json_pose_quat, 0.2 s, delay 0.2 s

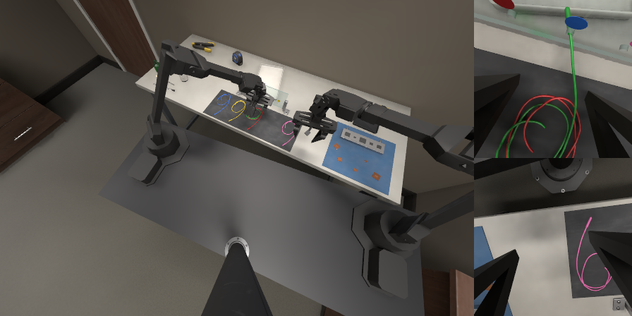R 286 -101 122, -5 -2 -100, -2 100 -2, 66. L 472 152 29, 38 -2 -93, -10 -100 -1, 62. Camera -151 23 682, 39 16 -91, 38 -92 0
{"right": {"position": [0.286, -0.101, 0.122], "rotation": [0.027, 0.008, -1.000, 0.008], "gripper": 0.066}, "left": {"position": [0.472, 0.152, 0.029], "rotation": [0.002, 0.980, -0.049, 0.193], "gripper": 0.062}}

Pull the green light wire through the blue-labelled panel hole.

{"right": {"rotation": [0.027, 0.009, -1.000, 0.009]}, "left": {"position": [0.465, 0.153, 0.026], "rotation": [0.001, 0.980, -0.053, 0.193]}}
